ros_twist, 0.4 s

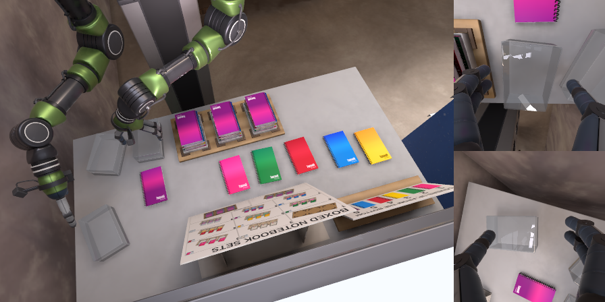R 468 -421 160, 30 -29 -91, -91 -37 -19, 102, tips 0 -60 146, 12 59 147, -12 59 146. L 274 -193 99, 0 1 -100, -9 -100 0, 111, tips 0 65 146, 12 -63 147, -12 -63 147. Base. Camera 755 26 881, -40 6 -91, 27 96 -6

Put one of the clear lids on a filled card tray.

right_twist: {linear: {x: 0.000, y: 0.000, z: 0.000}, angular: {x: 0.00, y: 0.00, z: 0.00}}
right_gripper: {position: 0.102}
right_thumb: {thumb_x: 0.000, thumb_y: 0.000, thumb_z: 0.000}
right_index: {index_x: 0.000, index_y: 0.000, index_z: 0.000}
right_middle: {middle_x: 0.000, middle_y: 0.000, middle_z: 0.000}
left_twist: {linear: {x: -0.038, y: 0.005, z: -0.084}, angular: {x: -0.01, y: 0.00, z: 0.00}}
left_gripper: {position: 0.111}
left_thumb: {thumb_x: 0.000, thumb_y: 0.000, thumb_z: 0.000}
left_index: {index_x: 0.000, index_y: 0.000, index_z: 0.000}
left_middle: {middle_x: 0.000, middle_y: 0.000, middle_z: 0.000}
cmd_vel: {linear: {x: 0.000, y: 0.000}, angular: {z: 0.000}}
